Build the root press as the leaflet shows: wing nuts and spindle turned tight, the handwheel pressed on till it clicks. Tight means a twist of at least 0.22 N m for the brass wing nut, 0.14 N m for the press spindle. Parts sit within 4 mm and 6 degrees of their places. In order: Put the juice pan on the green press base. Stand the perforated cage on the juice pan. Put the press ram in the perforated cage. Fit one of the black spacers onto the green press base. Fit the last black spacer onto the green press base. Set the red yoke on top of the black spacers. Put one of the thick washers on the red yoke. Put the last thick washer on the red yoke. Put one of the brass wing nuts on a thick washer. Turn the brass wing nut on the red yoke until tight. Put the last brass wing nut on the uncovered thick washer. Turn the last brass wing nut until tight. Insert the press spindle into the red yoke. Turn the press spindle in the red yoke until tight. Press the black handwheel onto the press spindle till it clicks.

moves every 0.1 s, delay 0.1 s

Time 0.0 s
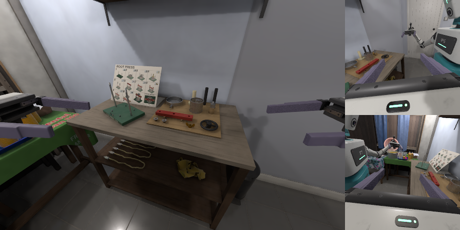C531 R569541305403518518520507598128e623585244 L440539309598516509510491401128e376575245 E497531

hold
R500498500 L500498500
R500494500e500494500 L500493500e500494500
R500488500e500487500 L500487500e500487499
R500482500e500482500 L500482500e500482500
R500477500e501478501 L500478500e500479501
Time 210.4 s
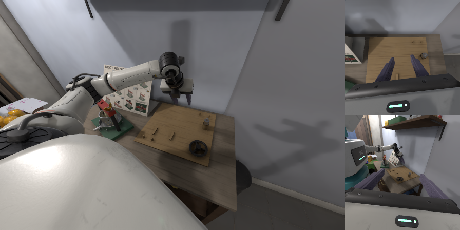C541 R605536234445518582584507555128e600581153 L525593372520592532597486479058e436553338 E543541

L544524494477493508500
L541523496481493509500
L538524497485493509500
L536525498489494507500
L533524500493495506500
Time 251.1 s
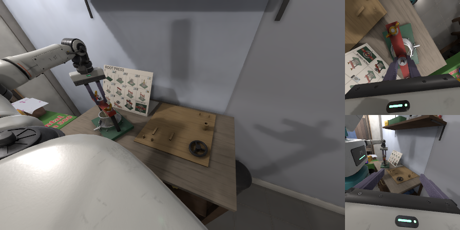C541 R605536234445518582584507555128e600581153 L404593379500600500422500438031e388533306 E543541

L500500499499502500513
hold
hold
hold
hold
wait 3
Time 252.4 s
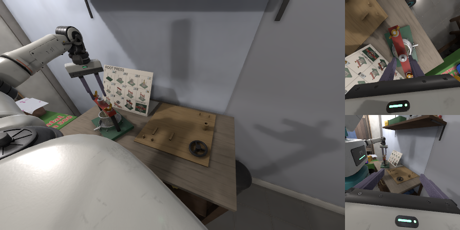C541 R605536234445518582584507555128e600581153 L408577379500600501419501441044e390535309 E543541

L547483496506509503540
L556495495511511504540
L558502494515513504540
L558507493518515503538
L558511493520516503500
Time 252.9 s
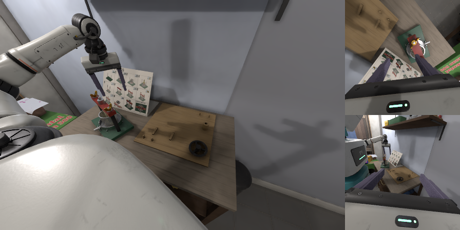C541 R605536234445518582583507555128e600581153 L436576376495597525408506460112e390534307 E543541

L557515492520516502500
L557517491519517501500
L557520490516519500500
L557523488512519500500
L556524485507519500500
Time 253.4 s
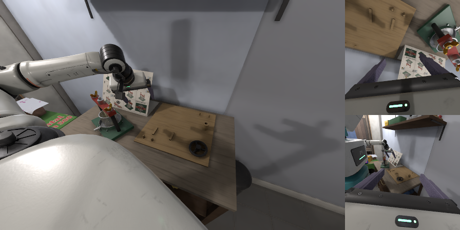C541 R605536234445518582584507555128e600581153 L467585370506583555401510495122e392534310 E543541

L555525483502519501500
L553527480496519503500
L552528477491519504500
L550527475487518506500
L548527472484517508500e547515533
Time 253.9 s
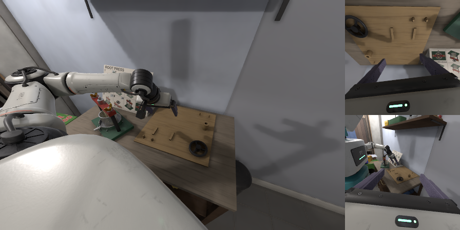C541 R605536234445518582584507555128e600581153 L496600359518589542405505530122e409543327 E543541

L547527469482517509500
L546526469482516511500
L544527468483515511500
L544526468485514510500
L542524471489512508500
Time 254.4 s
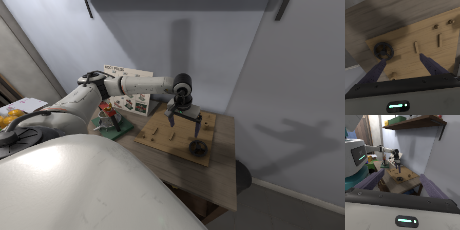C541 R605536234445518582584507555128e600581153 L521615341506600507417501556122e442551340 E543541

L538521475494510506500
L530516481497507503500
L521511487499504501500
L511506494
hold
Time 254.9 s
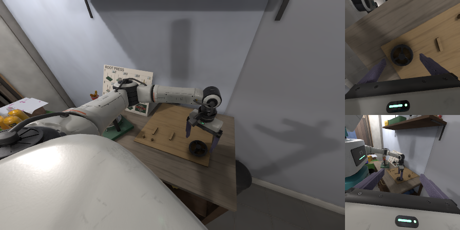C541 R605536234445518582584507555128e600581153 L536623332499600500424499565122e461556340 E543541

L500499500500500499500
hold
L500501500
L500508501
L500515501
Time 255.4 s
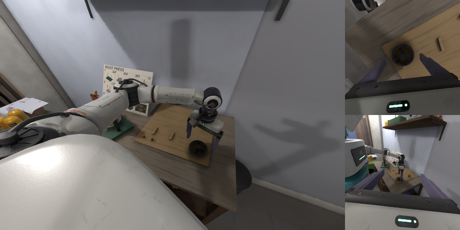C541 R605536234445518582584507555128e600581153 L536624332500600500424500565122e461556339 E543541

L500519500
L500520500
L500519500
L500516500
L500509500500500499500
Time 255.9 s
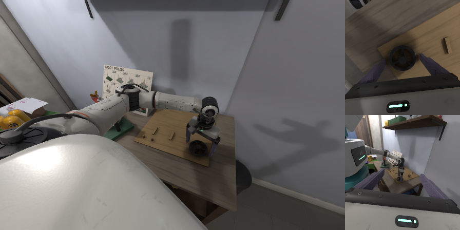C541 R605536234445518582584507555128e600581153 L536634332500600500424500565122e461560338 E543541

hold
hold
L501500500500500500460
L501500500500500500460
L500500500500500500460
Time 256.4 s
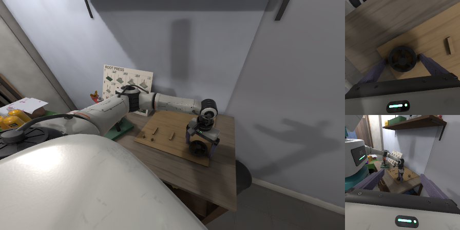C541 R605536234445518582584507555128e600581153 L536635332501600500424500565122e461561338 E543541

hold
L500500500500500500460
L500500500500500500490
L500500500500500500490
L500500500500500500490
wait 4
L500489500
L498478501
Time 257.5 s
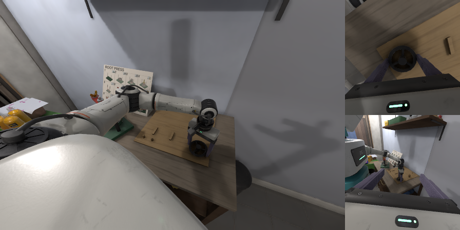C541 R605536234445518582584507555128e600581153 L536633332501600500424500565098e461560338 E543541

L488468504500496500500
L476463507500492500500
L464463510499489500500
L455467513499485501500
L452469515499482501500
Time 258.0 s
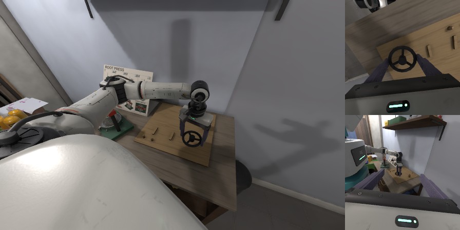C541 R605536234445518582583507555128e600581153 L518613337501600500412501548098e445551340 E543541

L452470515500481501500
L452470515500480501500
L451469515499478501500
L451469515499477501500
L452470516500476501500
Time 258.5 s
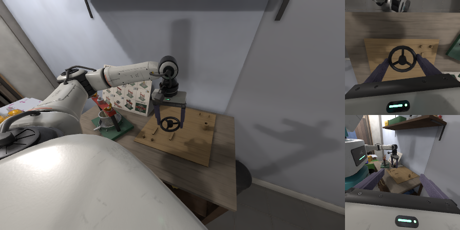C541 R605536234445518582583507555128e600581153 L494598345501600500401501513098e420543334 E543541

L451472517500476501500
L450474518500476500500
L450477519500476500500
L449480521500476501500
L448482522500476501500
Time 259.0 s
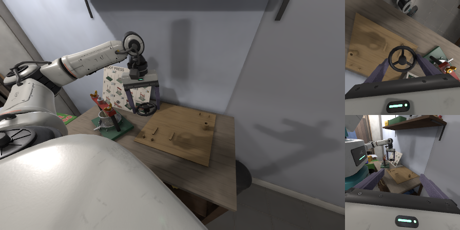C541 R605536234445518582583507555128e600581153 L466584356501600500406501466098e402537322 E543541

L448483522500477501500
L447485521500478501500
L446487520500479501500
L446489520500481501500e488500487
L446490520501482501500e492502490
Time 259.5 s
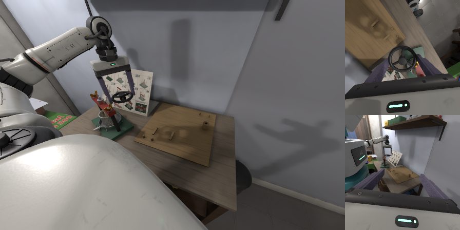C541 R605536234445518582584507555128e600581153 L433575369501600500430500428098e393536312 E543541

L445492520501484501500
L445495520500487501500
L448500519500492501500
L455506516501496501500
L472514511
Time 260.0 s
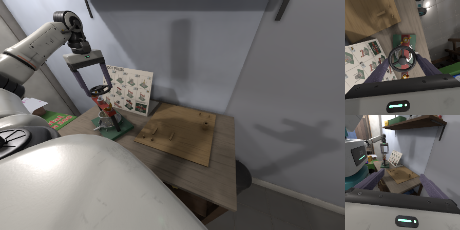C541 R605536234445518582584507555128e600581153 L406575378501600500444500417098e391535310 E543541

L488518505
L497512502
L500504501
hold
hold
L500500500
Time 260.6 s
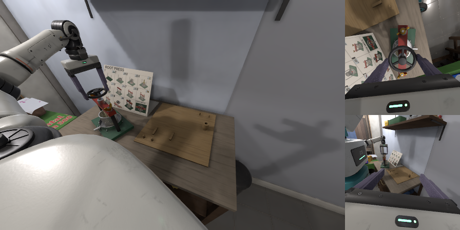C541 R605536234445518582584507555128e600581153 L404580379500600500444500417098e390535308 E543541

L500502500
L500505500
L500506500
L500505500
L500505500499500501500
L500505500
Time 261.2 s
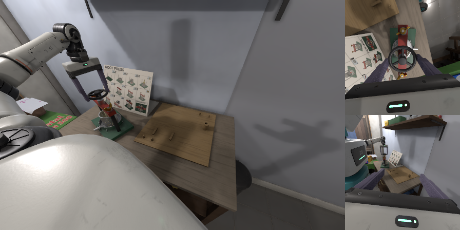C541 R605536234445518582584507555128e600581153 L404582379500600500444500417098e390535308 E543541

L501505500500500500500
L500505500
L500505500
L500505500
L500505500
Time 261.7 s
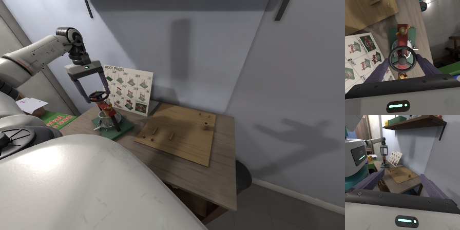C541 R605536234445518582584507555128e600581153 L404586379500600500444499417098e390535307 E543541

hold
hold
L500501499
L500503500
L500506500
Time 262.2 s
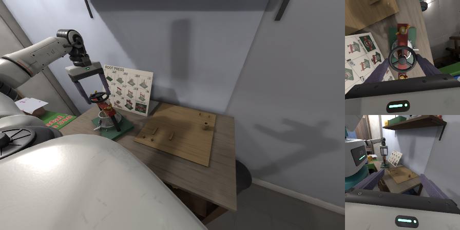C541 R605536234445518582584507555128e600581153 L404587379500600500444500417098e389535307 E543541

L501508500
L500511500
L500514500
L500516499
L501518499
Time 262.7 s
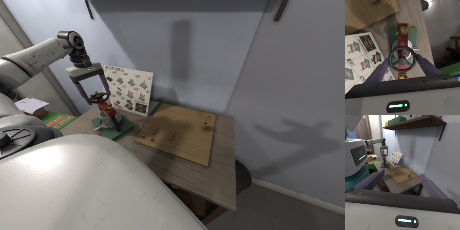C541 R605537234445518582584507555128e600581154 L404587380500600501444501417098e389535308 E543541

L501518499
L501519499
hold
L500519499
L500520499
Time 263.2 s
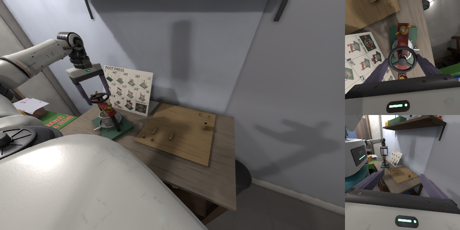C541 R605537234445518582583507555128e600581154 L404588380500600502444502417099e388534307 E543541

hold
hold
hold
L499506501498500500500
L500508500497501500500
L500506499
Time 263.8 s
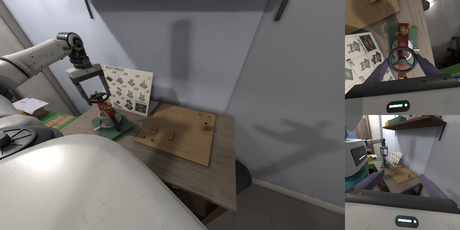C541 R605536234445518582584507555128e600581154 L404588379501600501444502417098e388534306 E543541

L500503499
L500502500
hold
hold
L500501500
L500499500
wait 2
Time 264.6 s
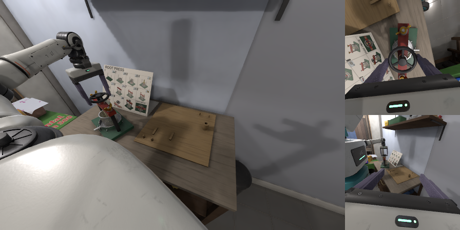C541 R605536234445518582584507555128e600581153 L405588379501600501444502417098e389534306 E543541

L500499500498500502514
hold
hold
hold
hold
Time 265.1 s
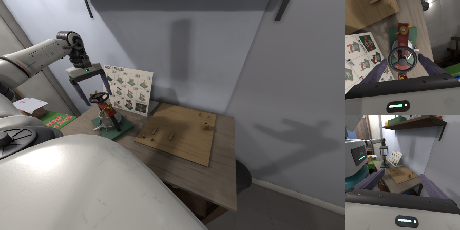C541 R605536234445518582584507555128e600581153 L404588379500600500444500417112e389534307 E543541

hold
hold
hold
L500490499
L500479499501500500500
L501470497504500501500
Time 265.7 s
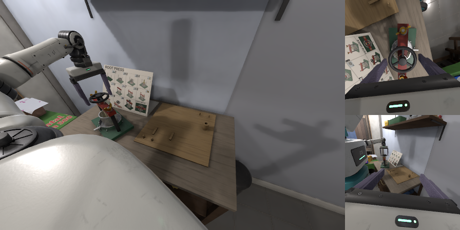C541 R605536234445518582584507555128e600581153 L404583379500600500444500417112e390534307 E543541

L502465494507500503500
L504471488514500507500
L507481483520500509500e478491456
L509486479523500510500e479493450
L510487479524500510500e483499451
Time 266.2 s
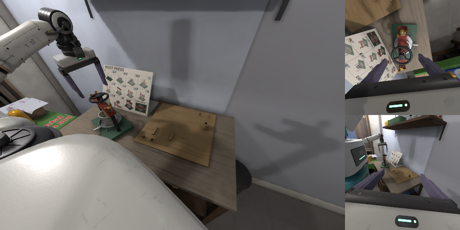C541 R605536234445518582583507555128e600581153 L407570373488596525444514419112e381531290 E543541

L509489482521501508500
L507491485516501506500
L504495491509500504500
hold
hold
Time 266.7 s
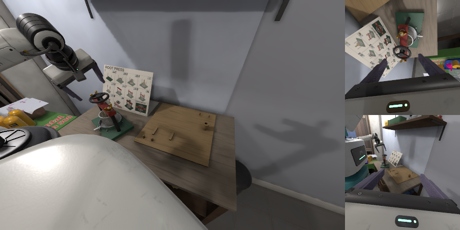C541 R605536234445518582584507555128e600581153 L410565365477581553440531426112e377532276 E543541

hold
hold
hold
hold
hold
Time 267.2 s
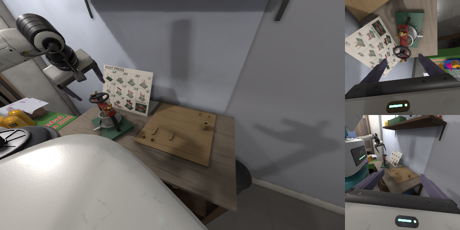C541 R605536234445518582584507555128e600581153 L410565365477582552440531426112e377532276 E543541

hold
hold
hold
hold
hold
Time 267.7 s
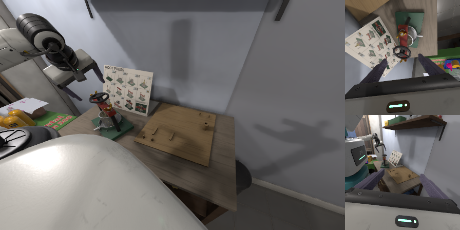C541 R605536234445518582584507555128e600581153 L410565365477582552440531426112e377532276 E543541

done
